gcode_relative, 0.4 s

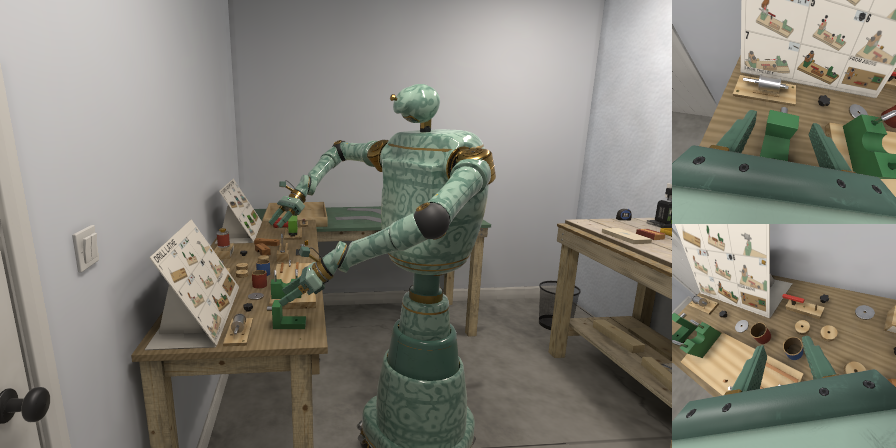R 440 -398 203, 75 16 -64, 20 -98 0, 51. L 594 59 98, 71 -40 -57, -49 -87 0, 74. Base. Camera 1043 1186 619, -47 -85 -24, -87 48 -1

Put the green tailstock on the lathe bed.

T2 G91 G1 X8.8 Y-6.2 Z-15.1 A0.2 B-0.1 C-0.6 S71.0
